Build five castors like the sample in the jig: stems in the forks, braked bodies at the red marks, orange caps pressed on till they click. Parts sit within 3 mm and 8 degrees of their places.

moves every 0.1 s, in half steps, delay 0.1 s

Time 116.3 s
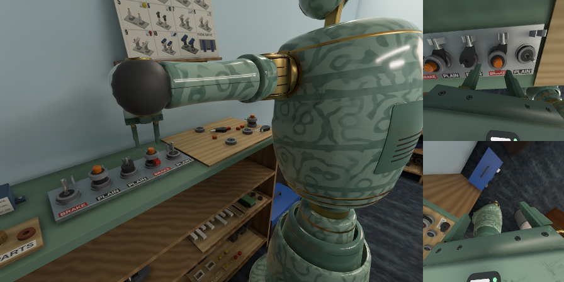C524 R629552519500600500599500511110e694506488 L445569400499600501591500541052e469513329

L586498563501520499500
L586498563501520499500
L586500563500518497500
L586500563500518497500
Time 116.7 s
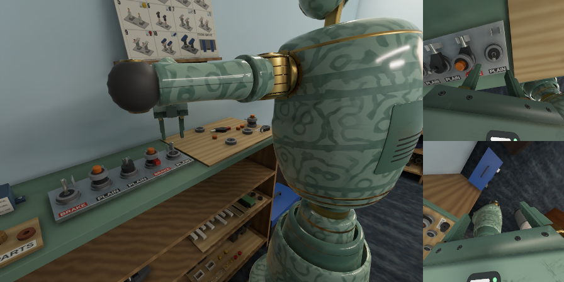C524 R629552519500600500599500511110e694506488 L464569413499600501596500527052e462514338

L587500562501518499500
L587498562500518500500
L586498563500518500500e472514609
L584500565501518499500e481508614
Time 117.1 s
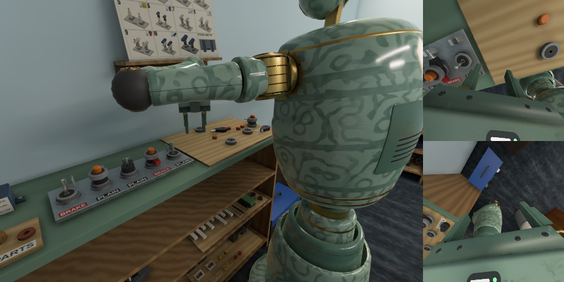C524 R629552519500600500599500511110e694506488 L483569427500600500599500514052e455518357

L584502562501518499500
L586506560501518499500
L586508560501520499500
L584510562500520497500
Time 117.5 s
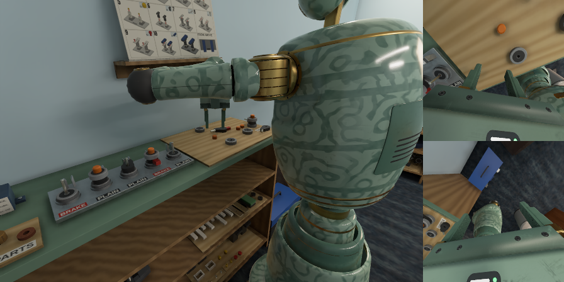C524 R629552519500600500599500511110e694506488 L502570440499600500600501500052e452520383

L584512562500518497500
L584514562501518499500
L584514562501518499500
L584514562501518499500e559520599
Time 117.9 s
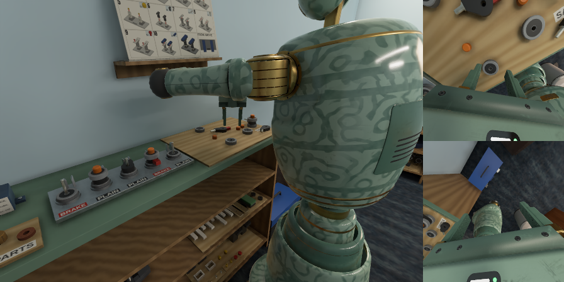C524 R629552519500600500599500511110e694506488 L520572454500600500599500486052e459522410

L583514563501518499500e566522591
L584514562501518499500e570520584
L584516562501518499500e575520575
L583516563503518500500e579520568
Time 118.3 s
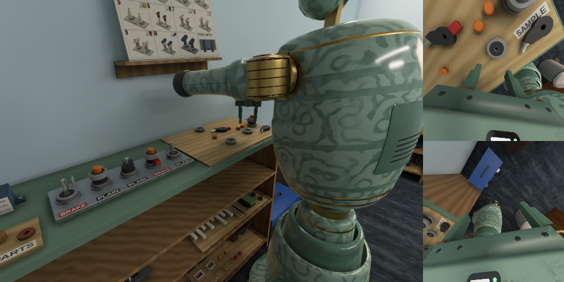C524 R629552519500600500599500511110e694506488 L539575467500600499596500472052e473525430

L581514562503518500500e583518560
L583514560500518500500e585520555
L578516559501518499500
L558524543501514499500
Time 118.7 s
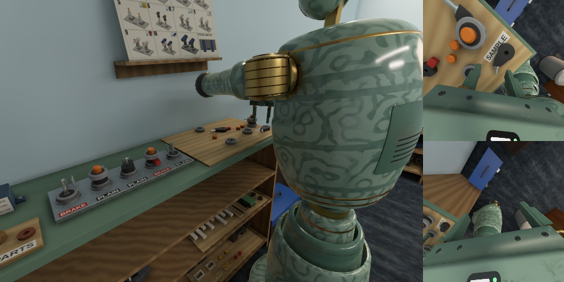C524 R629552519500600500599500511110e694506488 L558579480499600499591500459052e492529444

L533528526501508499500
L513520512
hold
hold
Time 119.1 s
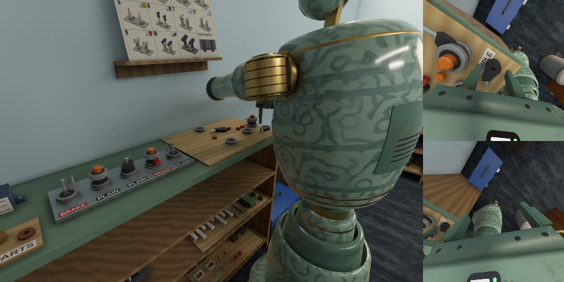C524 R629552519500600500599500511110e694506488 L564583486500600499589500454052e502533449

hold
hold
L497516500
L499530499501502501500
L497528497
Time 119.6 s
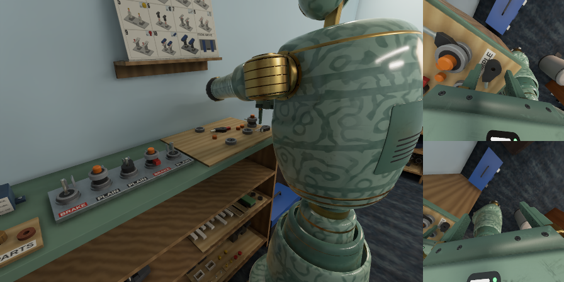C524 R629552519500600500599500511110e694506488 L564584486500600500589500455052e502534448

L499520499500502500460
L499510499500500500460
L501502499500500500460
L501500499500500500490
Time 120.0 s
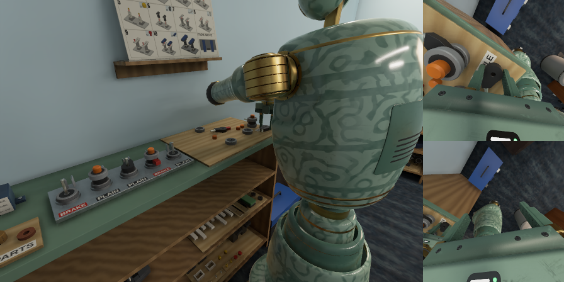C524 R629552519500600500599500511110e694506488 L564589486500600500589500454038e502537447

L501496499500500500490
L497474497500502500490
L490450494500506500500
L460450473500522500500e457478485
L431462452500540500500
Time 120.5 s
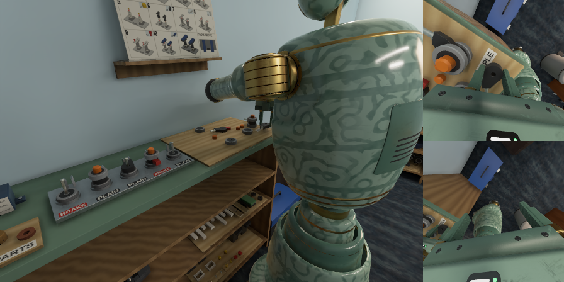C524 R629552519500600500599500511110e694506488 L563584485500600500588500452038e500533448

L415472443499550499500
L410474439497552500500
L410476439499552501500e421500435
L410476439499552501500e427504429
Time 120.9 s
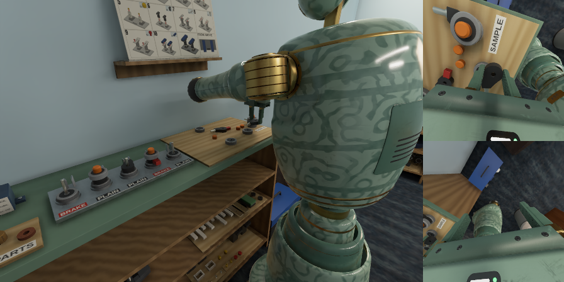C524 R629552519500600500599500511110e694506488 L546577474501600501566500425038e483532438

L409476437497552500500e430502422
L409476437497554500500
L410478439499554501500
L409480437499552501500
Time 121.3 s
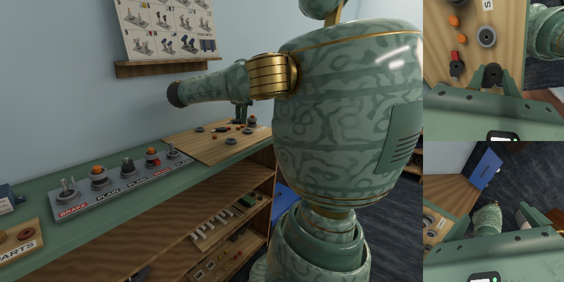C524 R629552519500600500599500511110e694506488 L526571460501600501532500405038e467533420

L409484437499552501500e456506396
L409490437499554501500
L407496436499554501500
L407498436499552501500
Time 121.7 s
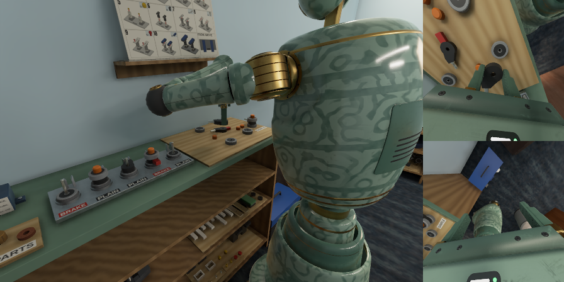C524 R629552519500600500599500511110e694506488 L506568447501600501492501400038e457534397

L407500436499552501500e492502383
L407500436497554500500e501496385
L404502436497554500500
L404502436499552501500
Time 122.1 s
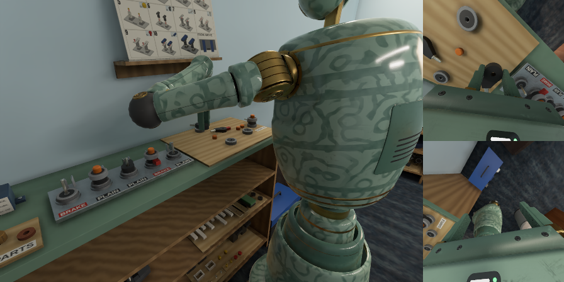C524 R629552519500600500599500511110e694506488 L486568434501600500454501411038e454534371

L408502434499552501500
L413502438500550500500
L429506453500542500500
L450512469500530503500
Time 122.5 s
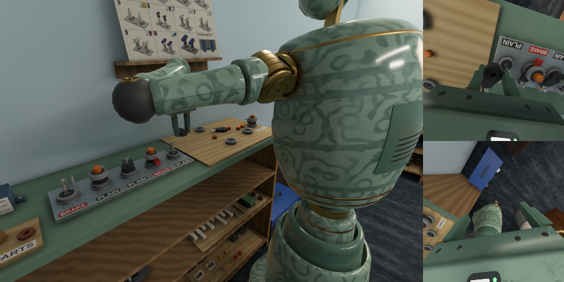C524 R629552519500600500599500511110e694506488 L466569420501600500424501435038e458519348

L475510483501516501500
L493502493
hold
hold
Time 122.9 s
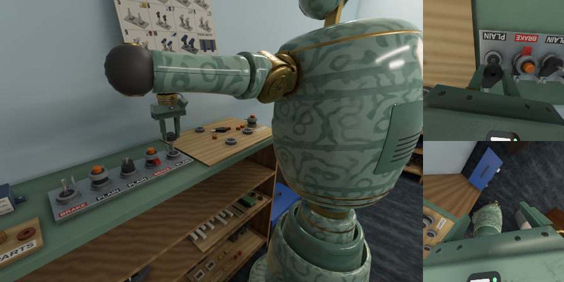C524 R629552519500600500599500511110e694506488 L459571416500600500416500446038e460507344

L503500500501504499500
L504500498504506498500
L503502497
L501506499501502499500
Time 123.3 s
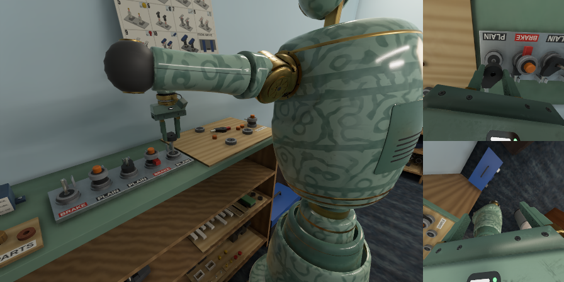C524 R629552519500600500599500511110e694506488 L459571416501600502414502448038e461506343

L500512500
L500520500
L501530499
L501538499
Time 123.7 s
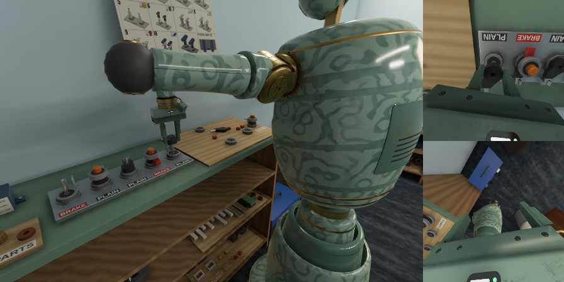C524 R629552519500600500599500511110e694506488 L459575416502600502414503449038e460506343

L501538499
L500532500
L500522500
L500512500499500501514
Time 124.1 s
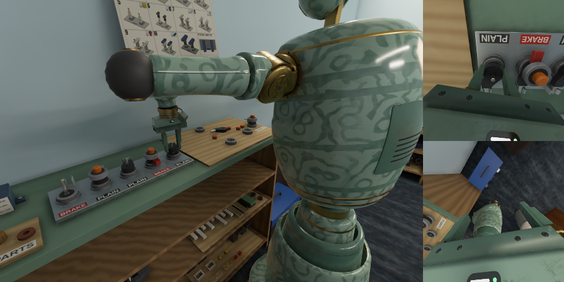C524 R629552519500600500599500511110e694506488 L459583416502600502414502449038e460510344

L501506499
hold
hold
hold
hold
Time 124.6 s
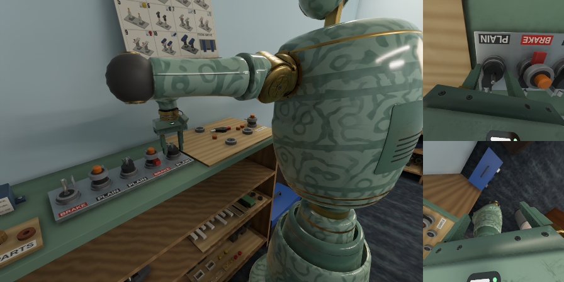C524 R629552519500600500599500511110e694506488 L460584416501600501414502449052e459511345

L500472500
L501444501500498500510
L509432505500486500500
L519438512500470500500
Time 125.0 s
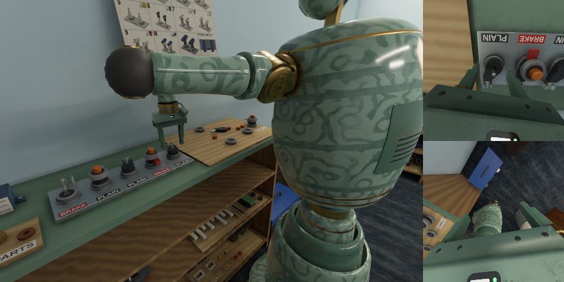C524 R629552519500600500599500511110e694506488 L460576416501600501415502447062e460509344

L537462519500448500500
L550486525500426500500
L553498528500414500500
L553500528500412500500
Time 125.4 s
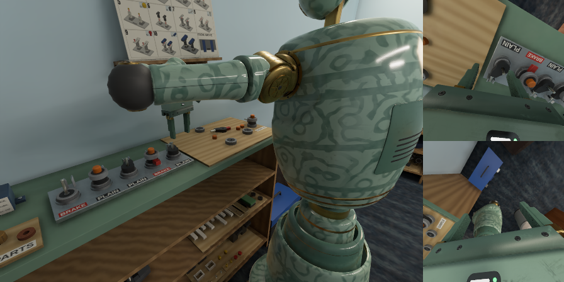C524 R629552519500600500599500511110e694506488 L468569420501600502446502416062e458515347

L554500529499414501500
L557502529499414501500
L555504528500412500500
L554504527500412500500
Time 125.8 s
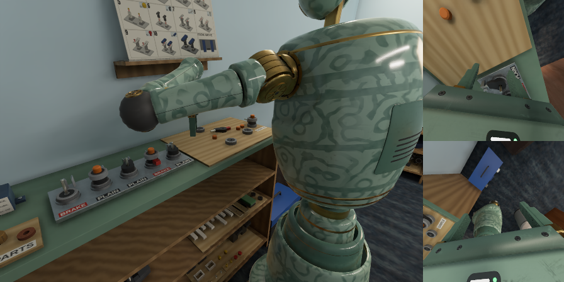C524 R629552519500600500599500511110e694506488 L480569427499600501509501400062e456530358

L553506528500414500500
L554510529500414500500
L554512527500414500500
L552512525501412499500
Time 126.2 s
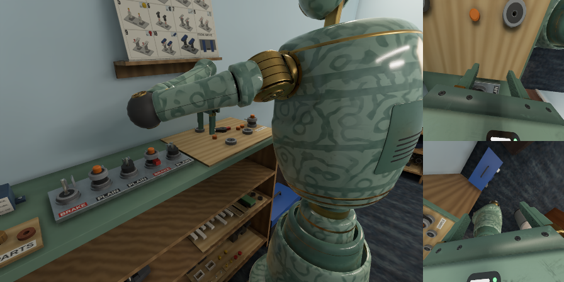C524 R629552519500600500599500511110e694506488 L492571433499600500567501426062e454533372

L551514527503412500500
L554518527500414500500e505510563
L554518527501414499500e509512562
L551518527501414499500e512506559
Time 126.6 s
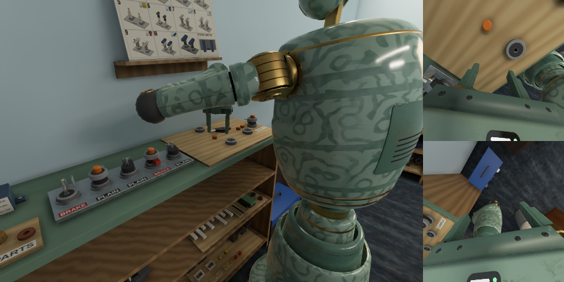C524 R629552519500600500599500511110e694506488 L504575439499600499598501483062e455534386

L551520527501414499500e515504559
L550522525501418501500e515502559
L537526519501438501500e514510539
L522528511501462499500
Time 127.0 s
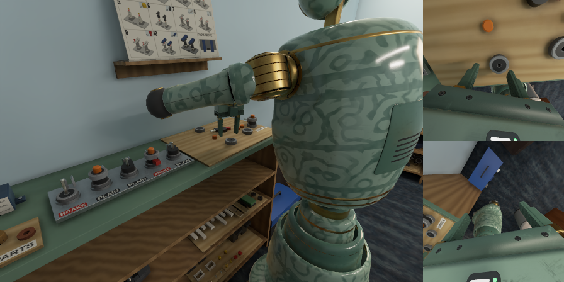C524 R629552519500600500599500511110e694506488 L514580445499600500590501543062e458535399

L511518502501482499500
hold
hold
L500500500
L500502500
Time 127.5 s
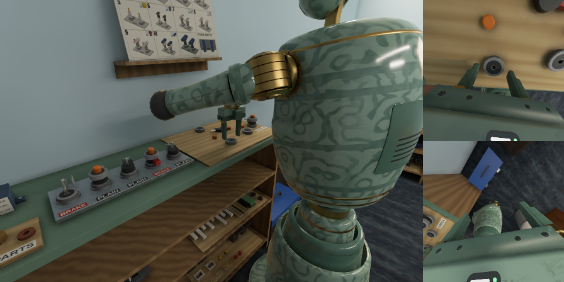C524 R629552519500600500599500511110e694506488 L516583446500600500584500554062e459537402

L500516500
L499528501
L497526500
L499518499
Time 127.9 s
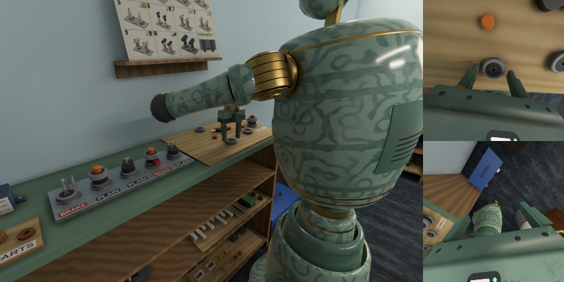C524 R629552519500600500599500511110e694506488 L516587446500600500584500554062e460540401

L501510499
hold
hold
L500498500500500500460
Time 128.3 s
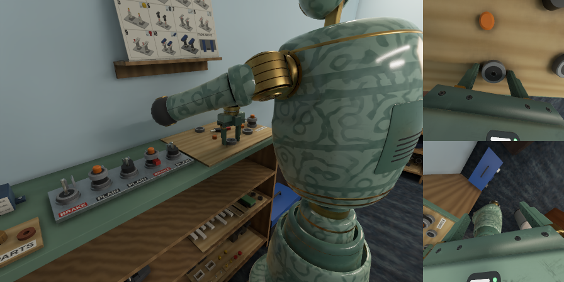C524 R629552519500600500599500511110e694506488 L516589446500600500584500554062e460542400

L499498499500500500460
L499500499500500500460
L501500499500500500490
L501496499500500500490
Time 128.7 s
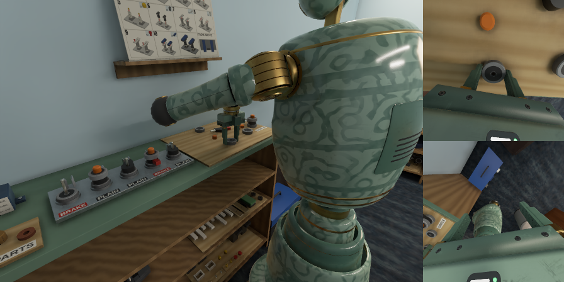C524 R629552519500600500599500511110e694506488 L516589446500600500584500554049e460542400

L499474499500500500490
L491454495
L466452478
L438460458e472468424
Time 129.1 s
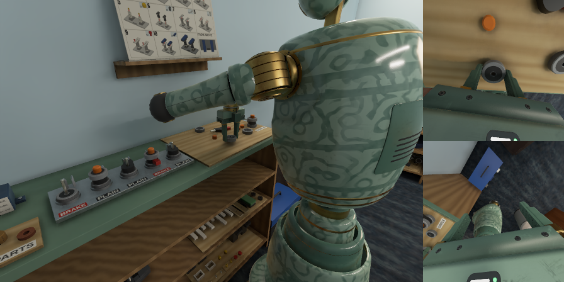C524 R629552519500600500599500511110e694506488 L515584446500600500584500554049e459538400

L423466445
L417472442
L417472442
L417472442
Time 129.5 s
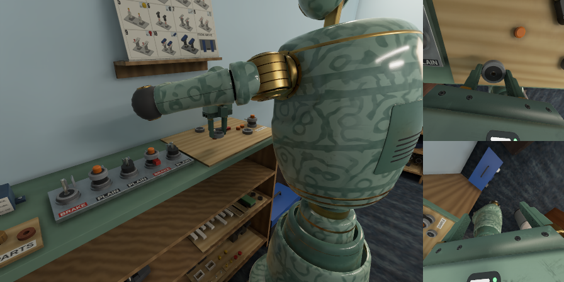C524 R629552519500600500599500511110e694506488 L500576435500600500584500554049e453530379

L416474441
L415476443
L415480443
L416484441
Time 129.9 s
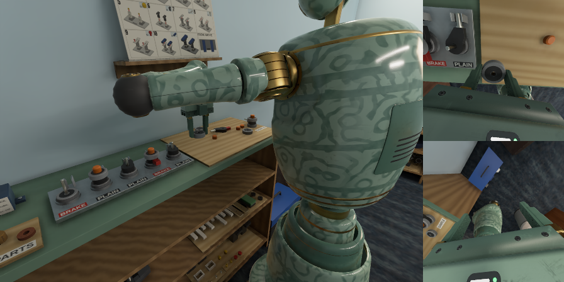C524 R629552519500600500599500511110e694506488 L481571423500600500584500554049e456520355

L414488440
L414490440
L414496440
L414500440
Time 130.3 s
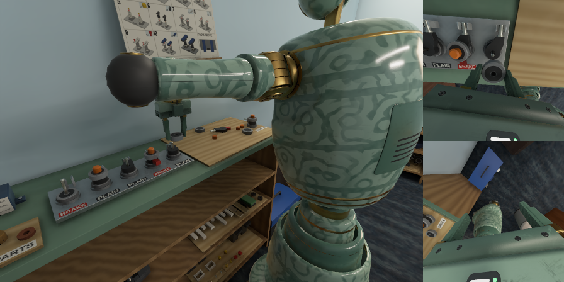C524 R629552519500600500599500511110e694506488 L462568410500600500584500554049e463510337

L416500441
L416500441e518498476
L416502441
L418504445
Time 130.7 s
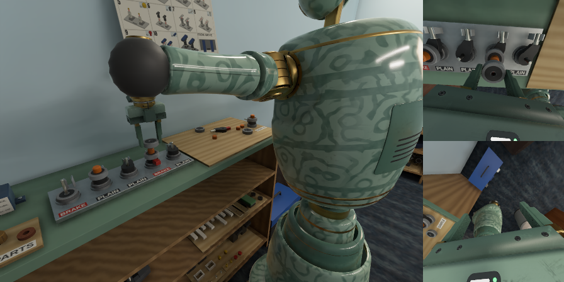C524 R629552519500600500599500511110e694506488 L443568397500600500584500554049e469506329

L435510456497500500500
L457516470
L479512484
hold
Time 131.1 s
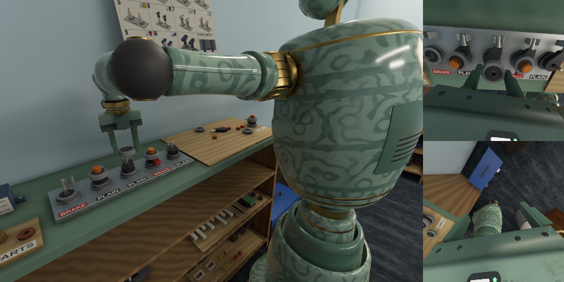C524 R629552519500600500599500511110e694506488 L429571388500600500584500554049e470506329

hold
hold
L500504503503500500500
L502508504
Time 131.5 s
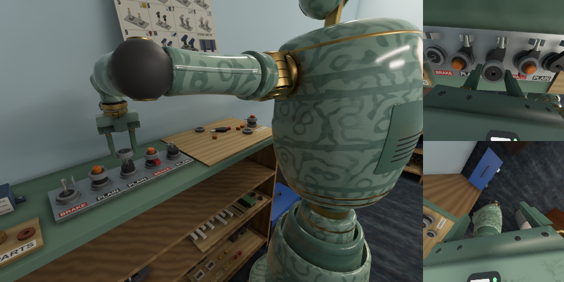C524 R629552519500600500599500511110e694506488 L428571387500600499584500554049e470506328

L501514501501500501500
L503520500
L501526499
L500530500
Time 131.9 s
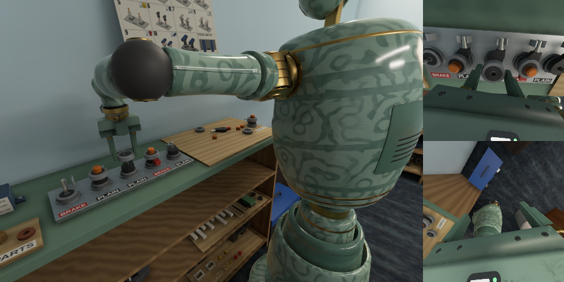C524 R629552519500600500599500511110e694506488 L428574387500600501584500554049e470507328

L500526500
L500518500500500500513
L501508499
hold
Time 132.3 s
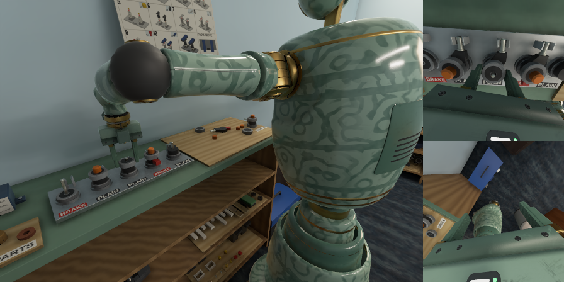C524 R629552519500600500599500511110e694506488 L428580388500600501584500554057e469507329

hold
hold
hold
L500472500
L503446503500504500490
